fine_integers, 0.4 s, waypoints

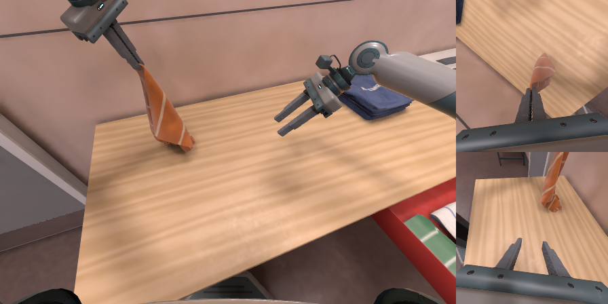R 578 -170 1034, 0 61 -79, 100 0 0, 55. L 657 256 1192, 32 -15 -94, -84 42 -35, 4. Base. Head 0 50. Camera 133 0 1433, 64 0 -77, 0 -100 0
57797,-17012,103368,-18452,-18465,-6275,5452,65661,25571,119243,-15306,24745,-4425,351,0,0,0,-12,8737

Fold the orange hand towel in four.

58578,-17462,105410,-17699,-17698,-7171,5752,64081,20857,125617,-17025,22878,-4591,601,-5,-25,4,-10,8737
